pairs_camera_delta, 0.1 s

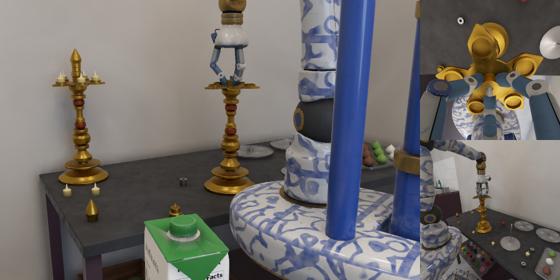R 59 -165 1227, 0 98 22, 100 0 0, 19, tips 0 -17 146, 15 8 146, -16 9 146. Base. Camera 443, 0 -97 -24

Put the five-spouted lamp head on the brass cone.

position x=+1 y=+1 z=+0 rotation rx=+0.1 ry=+0.0 rz=+0.1 grip=+1 thumb thumb_x=+0 thumb_y=-1 thumb_z=+0 index index_x=+1 index_y=+0 index_z=+0 middle middle_x=-1 middle_y=+1 middle_z=+0 | base forward=+0 left=+0 turn_left=+0.0
